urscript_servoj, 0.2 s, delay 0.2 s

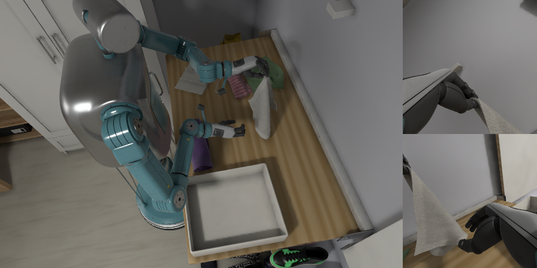R joints 15 28 -63 121 -41 -76 140, 427 -79 951, 67 52 -53, 64 -77 6, 30, tips 15 24 125, 21 69 125, 4 70 125. L joints 53 14 -67 111 -28 -79 70, 555 -7 1142, 76 -10 -64, -64 1 -77, 0, tips 13 -38 125, 22 -48 125, 4 -49 125. Torso joints 388. Base. Camera 252 -715 1915, 2 55 -84, 98 -19 -11
servoj([0.2587, 0.4926, -1.0978, 2.1075, -0.7186, -1.3338, 2.4500]) # right
rq_move(175) # right
set_thumb([0.015, 0.024, 0.125]) # right
set_index([0.021, 0.069, 0.125]) # right
set_middle([0.004, 0.070, 0.125]) # right
servoj([0.9188, 0.2373, -1.1636, 1.9300, -0.4970, -1.3737, 1.2279]) # left
rq_move(255) # left
set_thumb([0.013, -0.038, 0.125]) # left
set_index([0.022, -0.048, 0.125]) # left
set_middle([0.004, -0.049, 0.125]) # left
set_torso([0.388])
set_base([0.000, 0.000, 0.0000])

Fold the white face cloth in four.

servoj([0.2595, 0.5188, -1.0915, 2.1200, -0.6975, -1.3113, 2.4506]) # right
set_middle([0.005, 0.070, 0.125]) # right
servoj([0.9179, 0.2643, -1.1594, 1.9487, -0.4749, -1.3398, 1.2268]) # left
rq_move(254) # left
set_thumb([0.018, -0.064, 0.113]) # left
set_index([0.019, -0.033, 0.117]) # left
set_middle([0.005, -0.041, 0.121]) # left
